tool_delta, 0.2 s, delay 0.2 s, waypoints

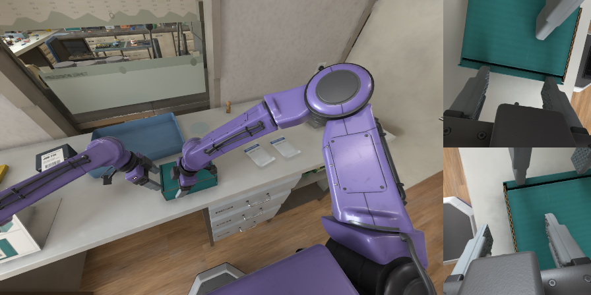R -164 512 291, -45 89 2, -32 -18 93, 71. L -254 514 319, 36 92 13, 35 -1 -94, 70. Base. Camera 597, 0 72 69, 100 0 0

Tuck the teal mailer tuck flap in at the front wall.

R506503486500500500499 L499497478500499500500 B500500499
